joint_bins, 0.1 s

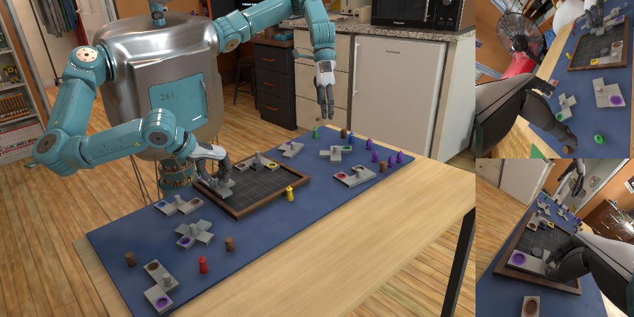R joints 65 38 -54 102 81 -69 -22, 504 -98 839, -5 6 -100, 29 95 4, 5, tips 14 36 124, 24 56 126, 6 56 125. L joints -25 112 28 116 101 -35 -2, 499 307 917, 0 0 -100, -80 60 0, 96, tips 15 12 123, 21 -106 124, 4 -106 125. Torso joints 213. Base. Camera 1234 -482 1341, -74 47 -48, 58 81 -11

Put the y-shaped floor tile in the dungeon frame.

127 128 128 128 127 129 127 0 128 128 128 128 128 128 128 128 128 128 128 128 128 128 128 128 255 128 128 128 128 128 128 128 128 128 128 128 128 128
